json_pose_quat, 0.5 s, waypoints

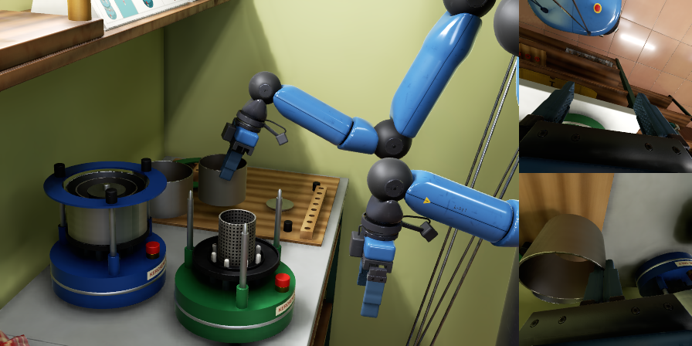R 590 -168 155, 36 10 -93, -25 97 0, 4. L 281 235 100, 6 0 -100, 0 100 0, 94. Base. Camera 429 1271 719, 5 -93 -36, -100 -8 5
{"right": {"position": [0.590, -0.168, 0.155], "rotation": [0.189, -0.125, 0.974, 0.026], "gripper": 0.004}, "left": {"position": [0.281, 0.235, 0.100], "rotation": [0.029, 0.002, 1.000, 0.001], "gripper": 0.094}, "base": [0.000, 0.000, 0.000]}

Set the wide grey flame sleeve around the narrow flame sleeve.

{"right": {"position": [0.615, -0.011, 0.264], "rotation": [0.189, 0.062, 0.980, -0.011], "gripper": 0.000}}
